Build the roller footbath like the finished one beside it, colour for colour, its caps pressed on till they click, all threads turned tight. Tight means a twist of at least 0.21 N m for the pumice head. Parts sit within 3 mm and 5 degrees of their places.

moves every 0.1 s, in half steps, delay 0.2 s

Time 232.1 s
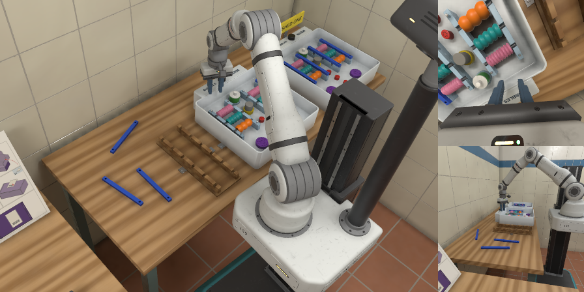C549 R514785569501600500403501475030e536668500

R396502459500526500500
R396504459498526501500
R394508460498526501500
R397508461500526500500
R397510461500526500500
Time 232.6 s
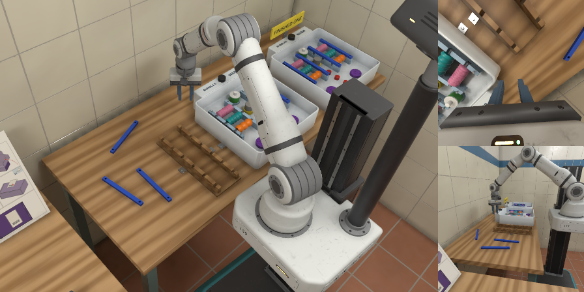C549 R486786558500600500400500499030e521670494

R396512459501526502500
R398518460501526502500
R398522460500526500500
R399528462498526501500
R407538464500524500500
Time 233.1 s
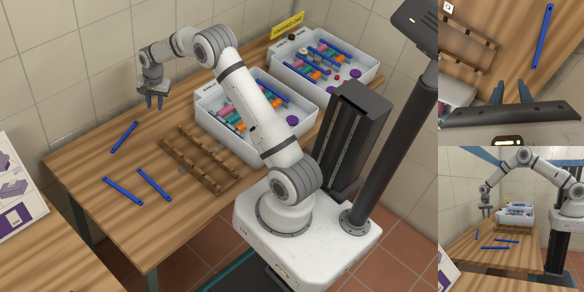C549 R458789548500600500403500523030e506677489

R424550470501520502500
R446554478501514502500
R472546490
R492532497
R500518500
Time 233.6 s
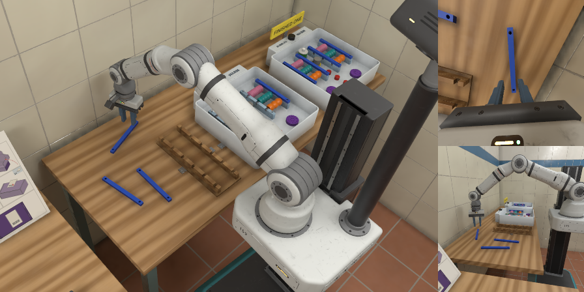C549 R436800539500600500409500541030e493691486

R500508500
R500504500
hold
hold
hold
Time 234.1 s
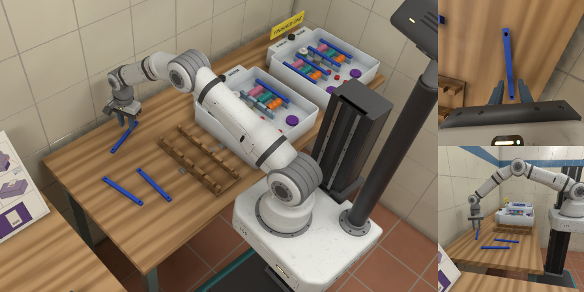C549 R435805539500600500409500542030e491694487

R502512499500502500500
R504526500
R503534501
R500532500
R500522500
R500514500
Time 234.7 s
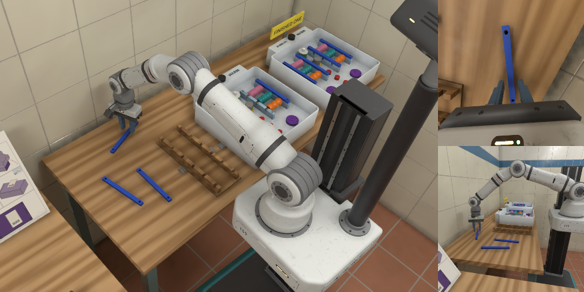C549 R435810539500600500410500543030e491697488

hold
hold
hold
R500500500500500500470
hold
hold
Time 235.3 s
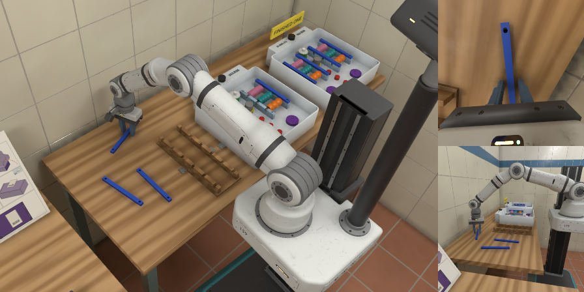C549 R435813539500600500410500543030e490699488

hold
hold
hold
R500490500
R502472499
R511446503500496500500
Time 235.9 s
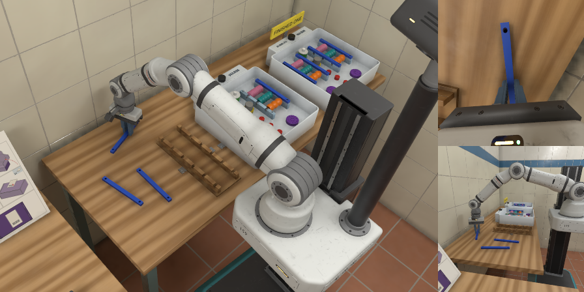C549 R435813539500600500410500543013e490699488

R526424507500492500500
R546414515500488500500
R567422522499482498500
R584436527497476499500
R593450528497472499500
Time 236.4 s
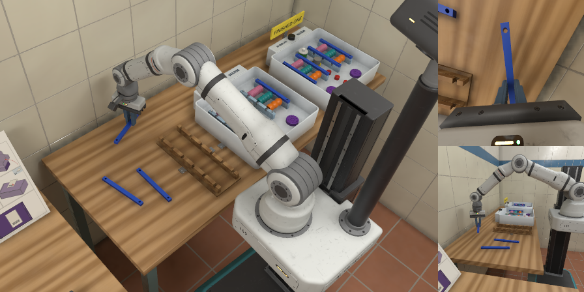C549 R441798540500600501407499538013e495687487

R599460530500472500500
R601470531500472500500
R602476533500470500500
R602482533500470500500
R604486532501470497500
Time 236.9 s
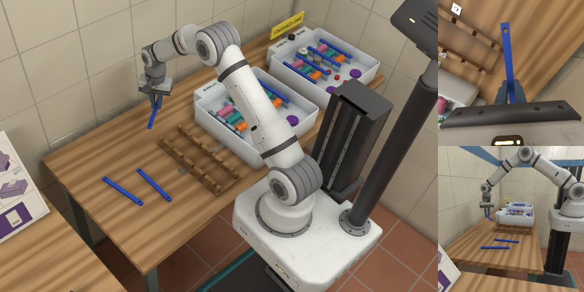C549 R465786548499600500401499514013e511671489

R607490533501470497500
R605492534500470500500
R605494534500470500500
R604496532500470500500
R606498531499468498500
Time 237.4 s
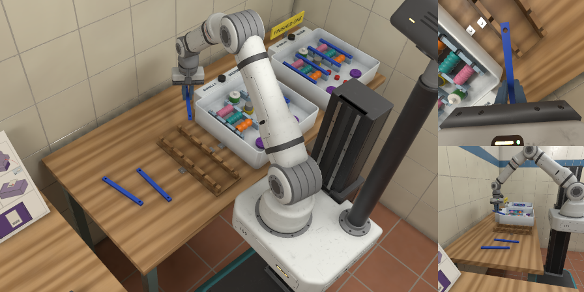C549 R493782557500600500401500486013e526665493

R605500534500468500500
R605500534502470499500
R604500532502470499500
R606500531500470500500
R605504534499470498500
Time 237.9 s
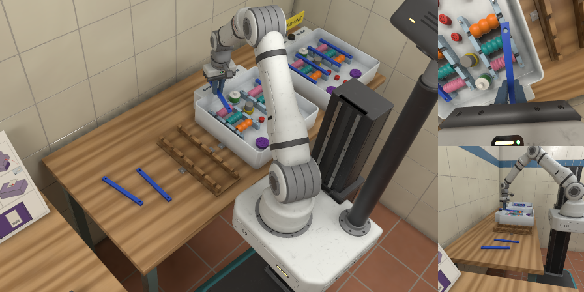C549 R521782565499600500409499459013e540663497

R605508534499470498500
R593522528502472499500
R575542522502478499500
R548548514500486500500
R519540506
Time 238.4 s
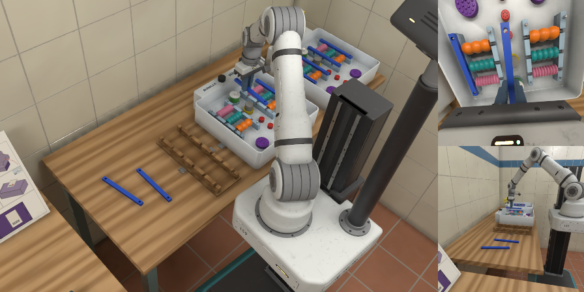C549 R549784573500600500423500436013e555666502

R504526503
R499514498
R497508499
hold
R500502500
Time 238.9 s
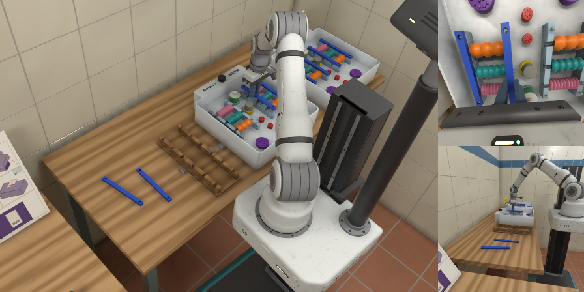C549 R555793575500600500427500431013e558672507

hold
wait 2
R500500500
R500504500
R500508500
R500510500
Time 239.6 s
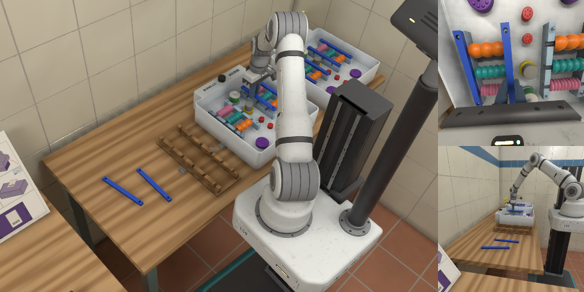C549 R555794575500600500427500431013e558673507

R500510500
R500508500
R500512500
R500516500
R500500500
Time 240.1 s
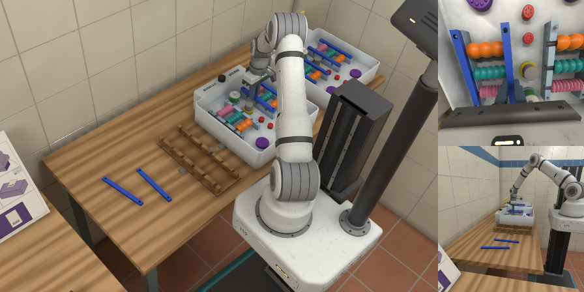C549 R555796575500600500427500431013e558674508

hold
R500500500
hold
hold
hold
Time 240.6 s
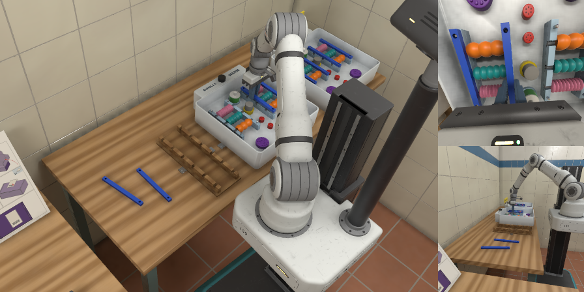C549 R555796575500600500427500431013e558674508

R500504500
R500508500
R500512500
R502514499499500498500
R502516499
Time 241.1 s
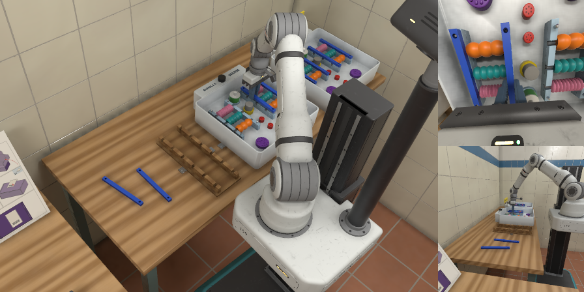C549 R555796575499600500427500431013e558674508

hold
hold
R502502499
R501492497
R500486500
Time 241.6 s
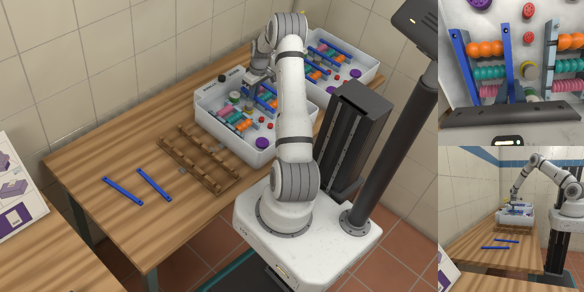C549 R555796575499600501427500431013e558674508

R498482501
hold
R500498500
hold
hold
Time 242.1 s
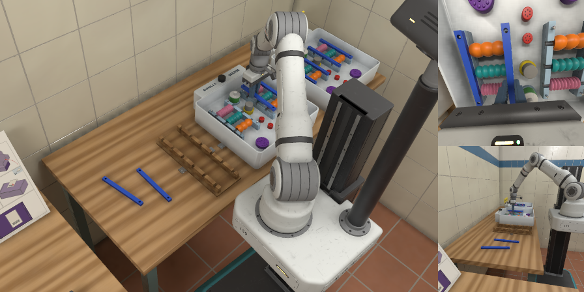C549 R555793575500600500427500431013e557672507

hold
R500502500
R499506498
R499510498
R499510498
R499510498
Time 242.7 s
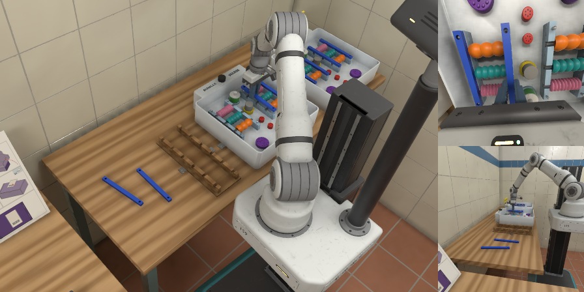C549 R555794575500600500427500431013e558673507

R500510500
R500510500
R500508500
R500506500
hold
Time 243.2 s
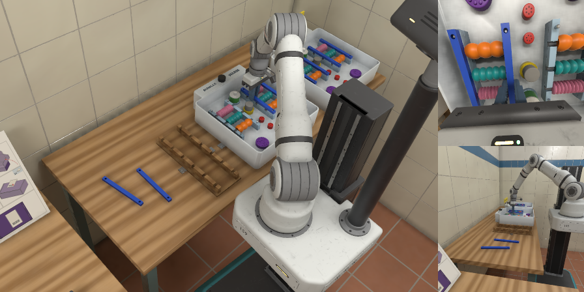C549 R555797575500600500427500432013e557674508

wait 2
R498504501503498501510
R498504501501500502508
R500504500502500504500
hold
R499488498
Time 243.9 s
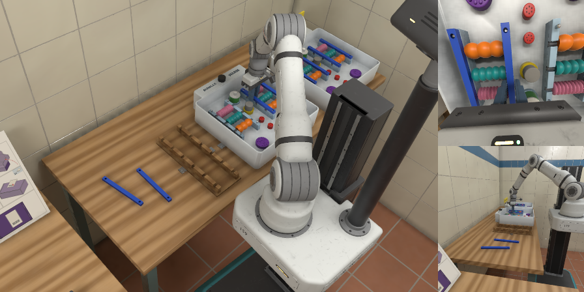C549 R555798575501600499427500431020e557675509

R496468497
R484456486500500500509
R460452462
R438462440
R427478428
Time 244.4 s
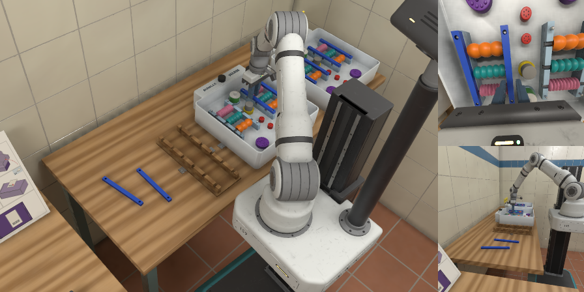C549 R554793574500600500427500431021e557671506

R423492425
R422498423
R419498422500500500500
R419500422
R422500423
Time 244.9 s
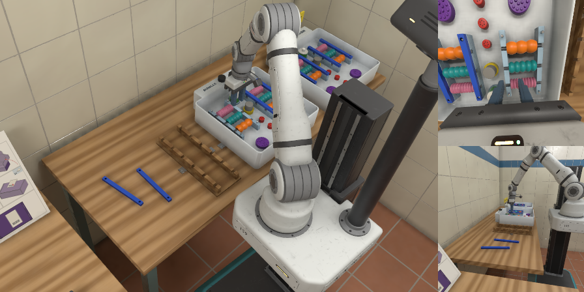C549 R535787556500600500427500431030e547659495

R422500423
R422500423
R420500424
R419502422
R419502422
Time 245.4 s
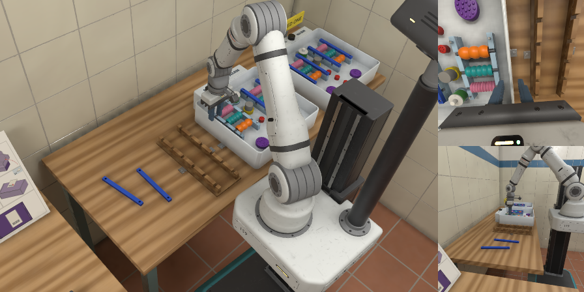C549 R514787536500600501427500431030e535653485

R422504423
R422506423
R422508423
R420508424
R422512423
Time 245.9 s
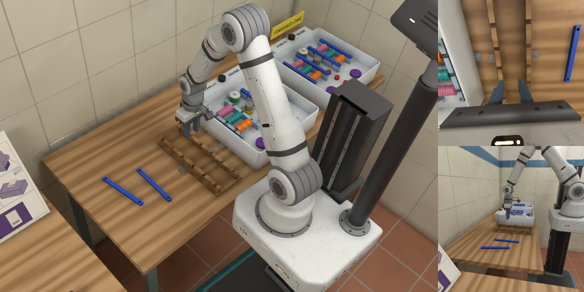C549 R493788515500600501427500431030e522651475

R422516423
R423522425
R424526427
R432536434
R443548446500500500500
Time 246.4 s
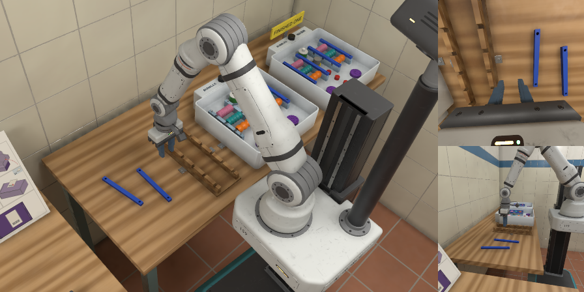C549 R472792495500600500427500431030e509654465

R463550463
R483540484
R496526497
R500516500
R500508500
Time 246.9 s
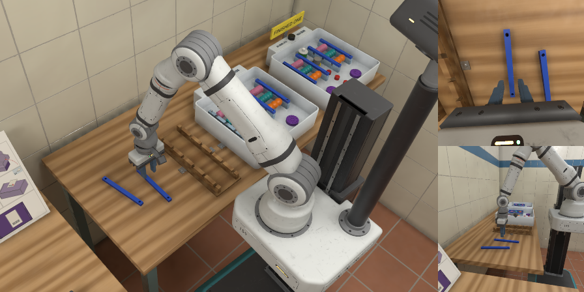C549 R459803483500600500427501431030e496662461

R500504500
hold
hold
hold
R500512500
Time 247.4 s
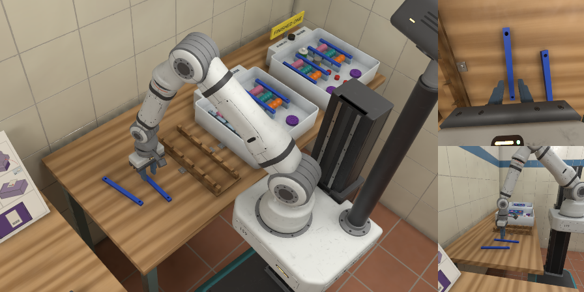C549 R459806483500600500427500431030e494664462

R499524503500502500500
R499532503
R500530500
R502522499
R502514499
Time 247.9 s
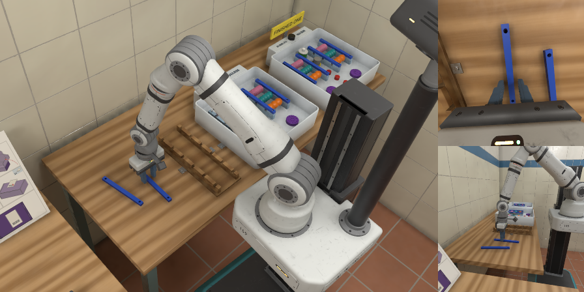C549 R459811483500600500427500432030e492667463

hold
hold
hold
R500500500500500500470
hold
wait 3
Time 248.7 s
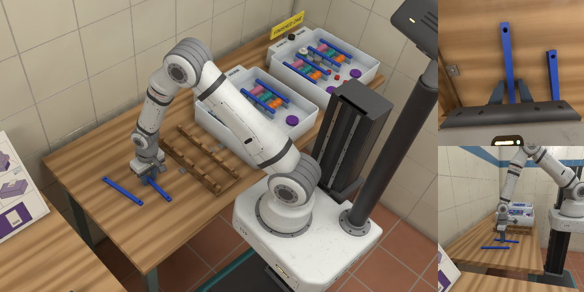C549 R459813483500600500427500432030e491669464

hold
hold
hold
R500490500
R501470502
R506446508
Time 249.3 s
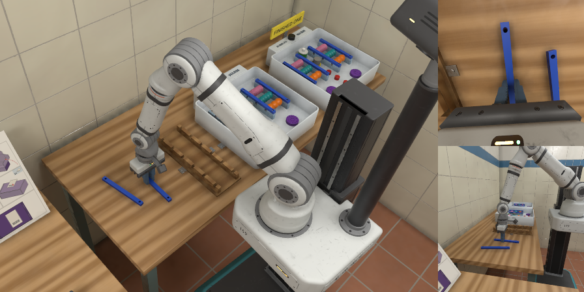C549 R459813483500600500427500432013e491669464

R517424516
R532414531
R547420548
R560434559
R568448566
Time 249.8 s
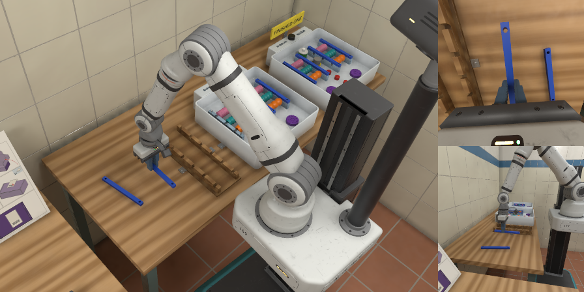C549 R464796488500600500427500432013e500658462

R572460571
R574470574
R577478575499498498500
R577482575
R578486577
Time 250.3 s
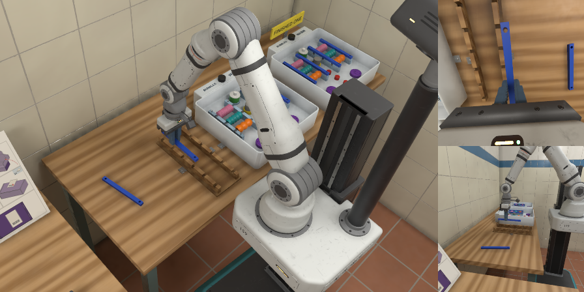C549 R483784506500600500427500432013e517649467

R578490577
R578496577
R578498577
R578498577
R578500577
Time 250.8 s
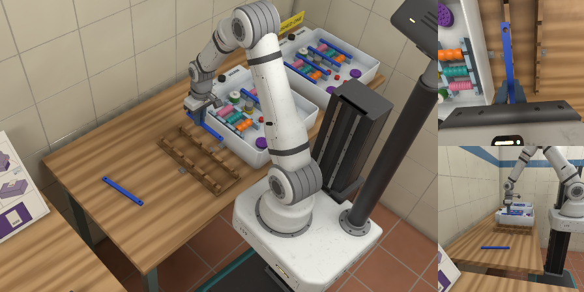C549 R504782526500600499427500431013e530649476

R578500577
R578500577
R578502577
R577508575
R568524566
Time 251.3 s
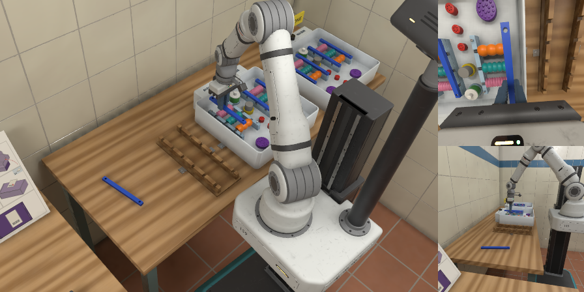C549 R525782547500600499427500431013e541653487

R553544551
R533550533
R514540515
R502524504
R499514498
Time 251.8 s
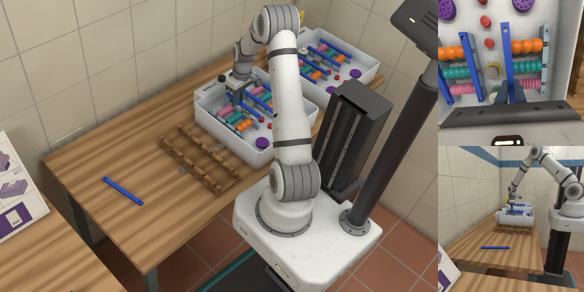C549 R539791560500600499427500431013e548663498

R499508498
hold
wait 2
R500502500
R500508500501500502500
R500510500
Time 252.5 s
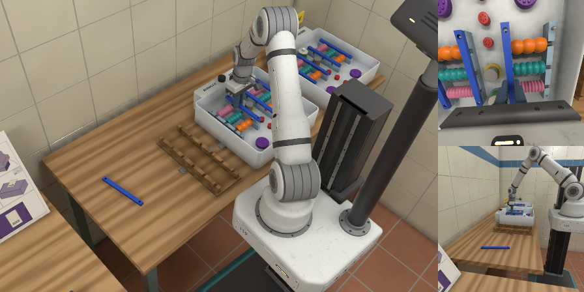C549 R539794560501600500427500431013e548665500

R500510500
R500510500
R498510501
R500510500
R499510498
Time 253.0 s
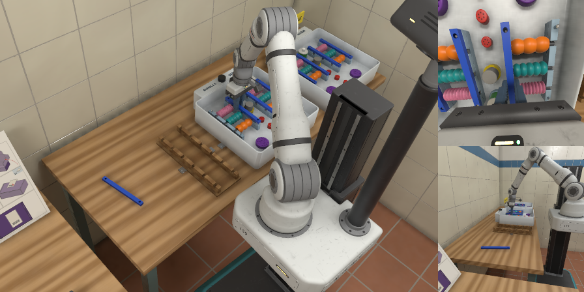C549 R539796560500600500427500431013e548666501

R499508498
hold
hold
R500500500
hold
hold
